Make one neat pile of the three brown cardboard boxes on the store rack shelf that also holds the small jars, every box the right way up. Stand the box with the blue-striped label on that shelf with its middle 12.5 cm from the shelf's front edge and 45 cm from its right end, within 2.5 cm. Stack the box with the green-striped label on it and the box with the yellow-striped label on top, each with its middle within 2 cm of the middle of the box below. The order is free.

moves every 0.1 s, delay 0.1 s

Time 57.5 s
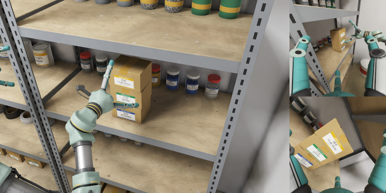C537 R470635446537500593581451468142t500391627i595555629m404555629e456664329 L366618454598507519520458412142t500582647i571459647m429459647e262666446

R495497490e499499492
hold
hold
hold
hold
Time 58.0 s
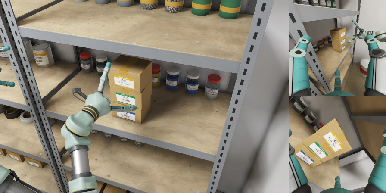C537 R468634443537500593581451468142t500391627i595555629m404555629e455663324 L366618454598507519520458412142t500582647i571459647m429459647e262666446

hold
hold
hold
hold
hold
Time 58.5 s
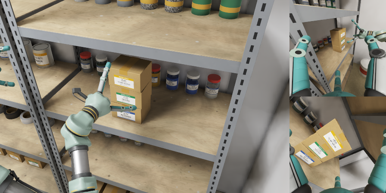C537 R468634442537500593581451468142t500391627i595555629m404555629e455663324 L366618454598507519520458412142t500582647i571459647m429459647e262666446

hold
hold
hold
hold
hold
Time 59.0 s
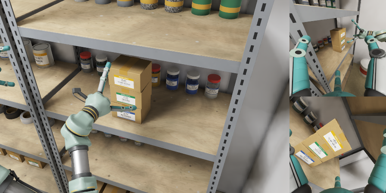C537 R468634442537500593581451468142t500391627i595555629m404555629e455663324 L366618454598507519520458412142t500582647i571459647m429459647e262666446

done
